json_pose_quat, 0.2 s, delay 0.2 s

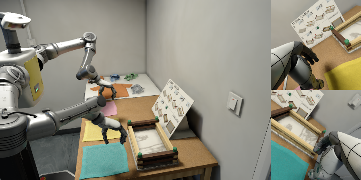R 522 -329 179, 0 0 -100, 100 0 0, 54, tips 13 16 134, 25 86 135, 6 86 136, -11 87 131. L 520 107 209, 0 0 -100, -100 -9 0, 55, tips 13 -15 134, 25 -86 136, 6 -86 136, -11 -87 132. Base. Camera 492 -1099 771, 17 90 -39, 98 -20 -2
{"right": {"position": [0.522, -0.329, 0.179], "rotation": [0.000, -0.707, -0.707, -0.001], "gripper": 0.054, "thumb": [0.013, 0.016, 0.134], "index": [0.025, 0.086, 0.135], "middle": [0.006, 0.086, 0.136], "ring": [-0.011, 0.087, 0.131]}, "left": {"position": [0.520, 0.107, 0.209], "rotation": [0.001, 0.738, -0.675, 0.001], "gripper": 0.055, "thumb": [0.013, -0.015, 0.134], "index": [0.025, -0.086, 0.136], "middle": [0.006, -0.086, 0.136], "ring": [-0.011, -0.087, 0.132]}, "base": [0.000, 0.000, 0.000]}

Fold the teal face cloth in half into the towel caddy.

{"right": {"position": [0.496, -0.351, 0.144], "gripper": 0.055, "thumb": [0.012, 0.015, 0.134]}, "left": {"position": [0.521, 0.025, 0.186], "rotation": [0.001, 0.727, -0.687, -0.001], "thumb": [0.012, -0.015, 0.134], "middle": [0.006, -0.087, 0.136]}}
